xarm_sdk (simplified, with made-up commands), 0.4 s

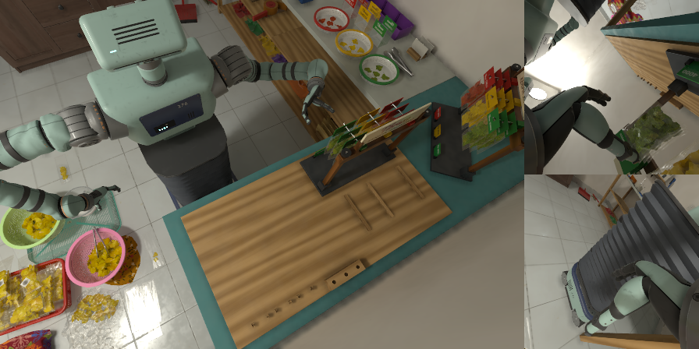R 62 -379 696, 1 0 -100, -50 87 -1, 81, tips 13 -10 103, 18 89 104, 3 90 105. L 293 462 983, 100 -3 -3, 3 100 0, 81, tips 13 13 102, 18 -92 103, 3 -92 104. Base. Camera 663 -43 1749, -33 24 -91, 51 86 4
right.set_servo_cartesian([62.1, -378.8, 695.5, -179.5, 0.5, -149.9])
right.set_gripper_position(850)
right.move_thumb(12.6, -10.3, 103.3)
right.move_index(17.8, 89.0, 104.3)
right.move_middle(3.4, 89.6, 105.3)
left.set_servo_cartesian([293.2, 462.0, 983.3, 177.3, 88.2, 175.7])
left.set_gripper_position(850)
left.move_thumb(12.6, 12.5, 102.2)
left.move_index(17.9, -91.8, 102.9)
left.move_middle(3.3, -92.2, 104.1)
base.move(0.0, 0.0, 0.0)

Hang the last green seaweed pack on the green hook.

right.set_servo_cartesian([62.4, -378.5, 695.6, -179.6, 0.4, -149.9])
left.set_servo_cartesian([285.8, 462.1, 984.0, 179.6, 88.4, 177.8])
left.set_gripper_position(845)
left.move_thumb(12.6, 12.4, 102.2)
left.move_index(17.9, -91.7, 102.9)
left.move_middle(3.4, -92.4, 104.2)
